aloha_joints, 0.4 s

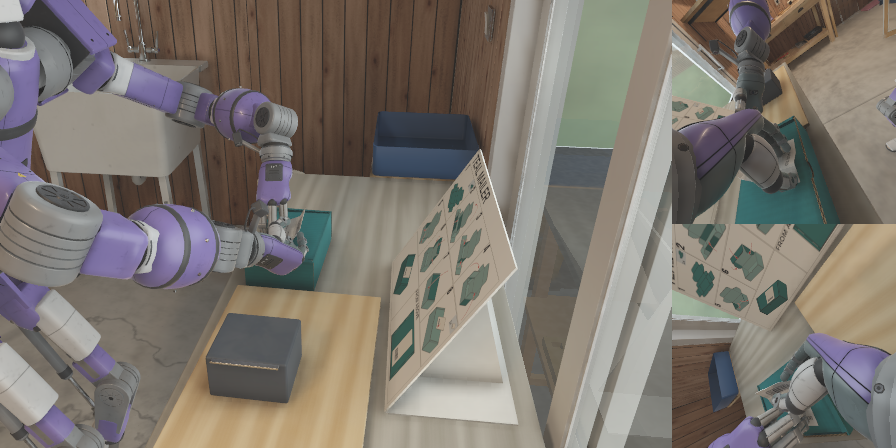R joints 99 34 -111 97 -16 -6 -136, 517 76 124, 1 100 0, 66 -1 -75, 12, tips 15 28 124, 15 66 126, 7 43 74, -10 40 66. L joints 63 49 -46 102 85 -70 -46, 458 148 82, 2 1 -100, -14 99 1, 32, tips 15 -23 124, 23 -70 125, 6 -70 125, -10 -40 66. Torso joints 448. Base. Camera 700 -872 646, -9 88 -47, 99 11 1
[1.106, 0.850, -0.806, 1.784, 1.484, -1.224, -0.810, 0.33, 0.015, -0.023, 0.124, 0.023, -0.070, 0.125, 0.006, -0.070, 0.125, -0.010, -0.040, 0.066, 1.729, 0.593, -1.943, 1.693, -0.285, -0.109, -2.377, 0.12, 0.015, 0.028, 0.124, 0.015, 0.066, 0.126, 0.007, 0.043, 0.074, -0.010, 0.040, 0.066, 0.448, 0.000, 0.000, 0.000]

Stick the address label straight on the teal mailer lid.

[1.104, 0.850, -0.808, 1.779, 1.483, -1.224, -0.813, 0.33, 0.016, -0.023, 0.125, 0.023, -0.070, 0.125, 0.007, -0.070, 0.125, -0.010, -0.040, 0.066, 1.731, 0.589, -1.944, 1.693, -0.283, -0.112, -2.376, 0.12, 0.015, 0.029, 0.124, 0.015, 0.066, 0.126, 0.007, 0.043, 0.074, -0.010, 0.040, 0.066, 0.448, 0.000, 0.000, 0.000]
